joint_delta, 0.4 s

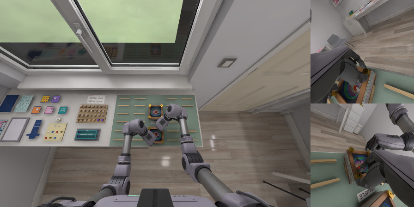R joints 9 -6 69 -157 107 48, 336 -54 76, -3 3 -100, -72 70 4, 9, tips 15 29 124, 22 63 126, 5 44 74, -11 40 66, -27 38 60. L joints -8 -8 89 -160 109 47, 236 45 76, -3 -3 -100, 71 70 -4, 7, tips 15 -32 124, 22 -62 125, 5 -45 63, -12 -42 56, -28 -41 51. Torso joints 776. Base. Head 0 69. Camera 216 0 924, 36 0 -93, 0 -100 0

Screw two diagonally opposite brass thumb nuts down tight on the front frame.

R481511521541466564491t503525490i498475489m500500497r500500497l500500497 L499501500501500501493t503493498i499507497m500500500r500500500l500500500 B500500500 E499500
